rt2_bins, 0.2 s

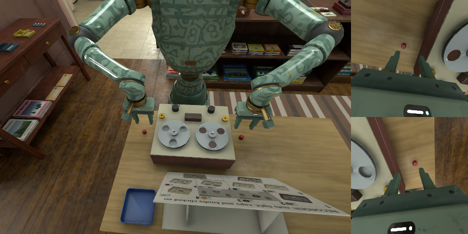R 492 -186 114, 1 0 -100, 0 -100 0, 50. L 490 229 113, 1 -1 -100, 1 -100 1, 50. Base. Camera 876 -4 671, -59 -7 -80, -8 100 -3

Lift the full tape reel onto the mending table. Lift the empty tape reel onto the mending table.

0 138 153 150 128 128 128 139 138 103 150 128 128 128 139 128 128 128
